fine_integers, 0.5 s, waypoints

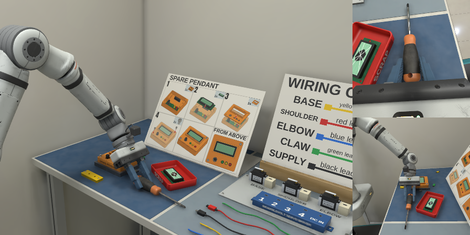R 515 -166 19, -8 -64 -76, -99 12 0, 33. Camera -247 -787 566, 79 52 -32, 56 -83 2
51479,-16563,1873,16855,-19074,6117,3261

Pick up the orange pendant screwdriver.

52398,-18595,9558,18064,-22464,2891,0
